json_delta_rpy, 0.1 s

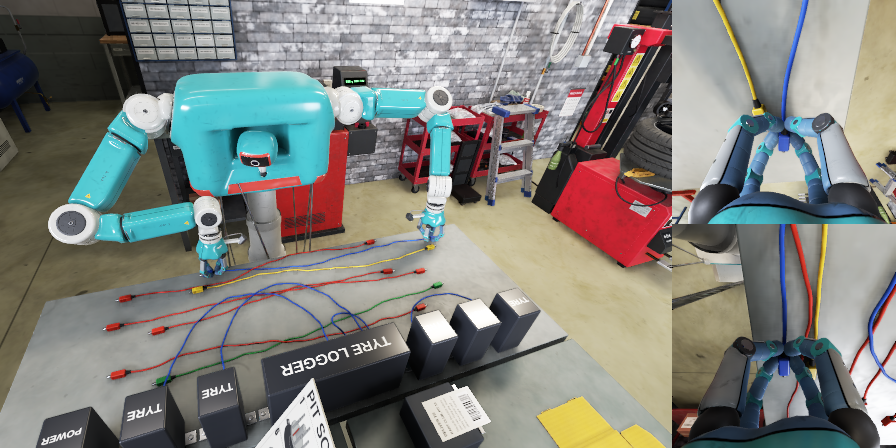R 214 -187 850, 1 -7 -100, 72 -69 5, 12, tips 0 -10 120, 9 0 119, 0 16 121, -16 0 122. L 258 546 851, 1 7 -100, -80 -59 -5, 11, tips 0 10 120, 8 0 119, 0 -15 122, -16 0 123. Base. Camera 1008 -126 1591, -74 30 -60, 34 94 6

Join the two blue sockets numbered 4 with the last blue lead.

{"right": {"position": {"x": 11.3, "y": 8.6, "z": 4.4}, "rotation": {"roll": 0.0, "pitch": -0.3, "yaw": 4.3}, "grip": 0.00}, "left": {"position": {"x": 9.0, "y": -11.0, "z": 3.5}, "rotation": {"roll": 0.3, "pitch": 0.0, "yaw": -3.9}, "grip": 0.00}}
